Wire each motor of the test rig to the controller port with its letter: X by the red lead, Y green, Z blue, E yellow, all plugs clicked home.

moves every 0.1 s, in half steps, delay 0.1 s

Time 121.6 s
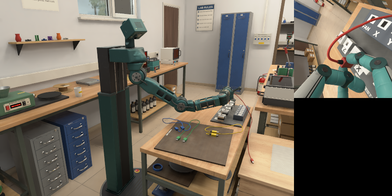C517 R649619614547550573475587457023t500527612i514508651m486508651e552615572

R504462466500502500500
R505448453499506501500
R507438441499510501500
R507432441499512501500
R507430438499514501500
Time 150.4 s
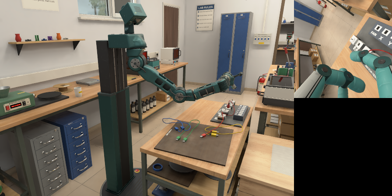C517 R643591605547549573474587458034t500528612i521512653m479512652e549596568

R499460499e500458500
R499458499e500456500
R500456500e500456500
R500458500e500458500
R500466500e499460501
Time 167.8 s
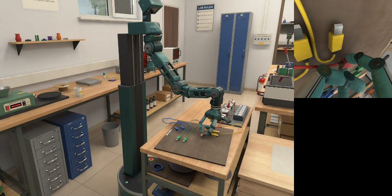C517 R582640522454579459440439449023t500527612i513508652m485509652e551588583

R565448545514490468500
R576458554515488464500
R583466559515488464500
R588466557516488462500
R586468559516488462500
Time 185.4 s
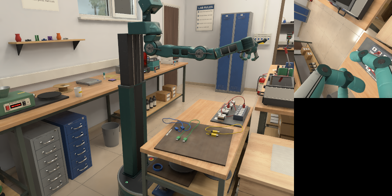C517 R670541598540566564463575445033t500527612i520512653m479512652e584529583

R500452500e500452500
R500452500e500454500
R500458500e500458500
R500464500e500462500
R500468500e500466500
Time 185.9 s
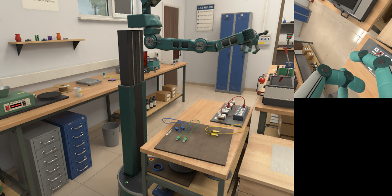C517 R670531598540566564463575445033t500527612i520512653m479512652e584520583

R500476500e500474500
R500484500e500482500
hold
hold
hold
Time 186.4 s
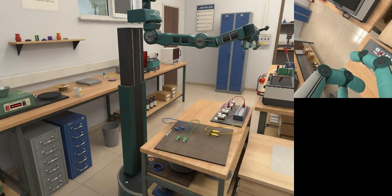C517 R670526598540566564463575445033t500527612i520512653m479512652e584514583

hold
R497506491497500500500
R495520480492502500500
R491544459484506501500
R486566442480508502500
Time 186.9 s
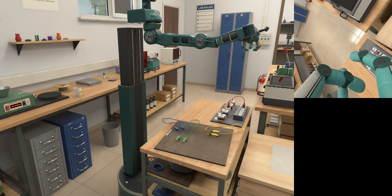C517 R669530594541570559462572441033t500527612i520512653m479512652e583516582

R482580429476510504500
R478584424474510505500
R472584424473510506500
R467584424473510506500
R462582426473508506500
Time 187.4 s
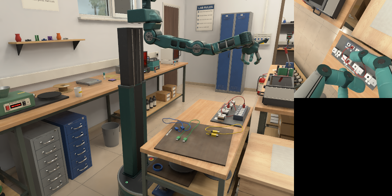C517 R664549577542581541455557432033t500527612i520512653m479512652e579525578

R459580425473508509500
R455578427473506509500
R451576425473506509500
R445576428474506511500
R441574429476506512500
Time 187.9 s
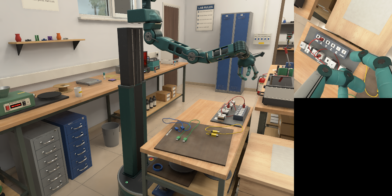C517 R653570557538591518447537423033t500527612i520512653m479512652e572536574

R437572433476506512500
R434570436474504514500
R429568437476504515500
R425566439477504516500
R419562441477504516500
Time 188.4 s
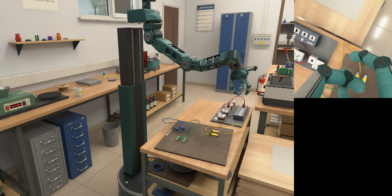C517 R635589539527596496441514420033t500527612i520512653m479512652e564547572

R416560444478504518500
R412558448478504518500
R409556451480502519500
R406554457481502521500
R403550459480502522500
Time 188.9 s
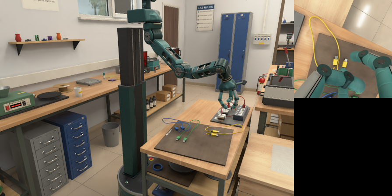C517 R610605523510597476439487422033t500527612i520512653m479512652e552560573

R400548465481502524500
R396546466482502522500
R393542472484502524500
R393540478485500525500
R390536483487500527500
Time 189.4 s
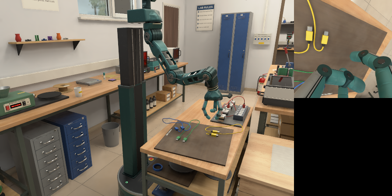C517 R586615516493593463442466426033t500527612i520512653m479512652e544569576

R389534487489502527500
R390534492489502527500
R394534496491500525500
R412536498492500521500
R436536497495502515500
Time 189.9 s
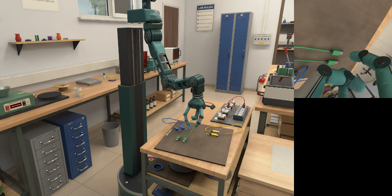C517 R557624513474585454452448430033t500527612i520512653m479512652e533577583

R465532495
R486526494
R499514496
hold
hold
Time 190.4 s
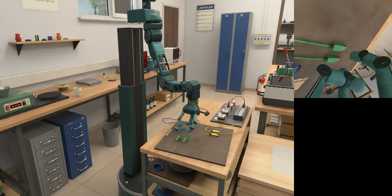C517 R551631511469583453454444431033t500527612i520512653m479512652e530579584

hold
hold
R500510500500494500500
R500522500501490501500
R499538501500486503500
R499546501499484501500
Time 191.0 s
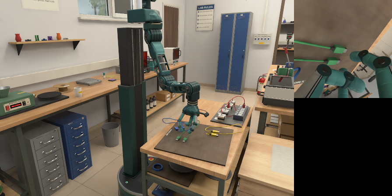C517 R551633511471583453457444429033t500527612i520512653m479512652e530580585

R499548501500488500500
R497540497
R499528496
R499518499
hold
